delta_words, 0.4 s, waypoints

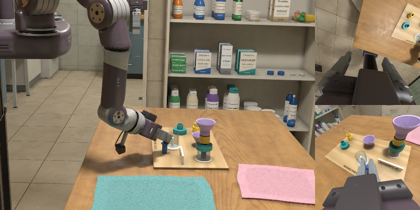R 40 474 1311, 69 49 54, 62 0 -79, 12. L -82 201 1739, 0 100 0, 16 0 -99, 94. Base. Camera 538, 1 27 96, 100 -3 0

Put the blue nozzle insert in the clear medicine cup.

R down 3 tipaway 0 open 28 L right 1 B500500500
